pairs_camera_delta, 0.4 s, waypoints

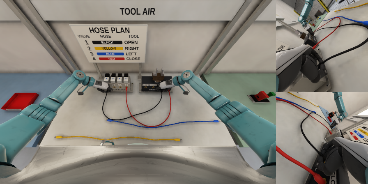R 177 -12 717, -12 35 93, -99 -5 -11, 2, tips 19 34 105, 19 58 107, 6 45 62. L -233 0 710, 10 44 89, -99 11 6, 0, tips 17 -38 106, 19 -55 108, 7 -45 62. Base. Head 0 56. Camera 635, 0 -57 -82

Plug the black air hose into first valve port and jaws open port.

R: position x=+3 y=-16 z=+9 rotation rx=+2.9 ry=+0.3 rz=+0.5 grip=-2 thumb thumb_x=+0 thumb_y=+15 thumb_z=-7 index index_x=+3 index_y=-15 index_z=-10 middle middle_x=+0 middle_y=-1 middle_z=+1 | L: position x=-1 y=-7 z=+4 rotation rx=+0.0 ry=-0.1 rz=+0.0 thumb thumb_x=+2 thumb_y=-14 thumb_z=-8 index index_x=+3 index_y=+15 index_z=-9 middle middle_x=+0 middle_y=+1 middle_z=+1 | base forward=+0 left=+0 turn_left=+0.0
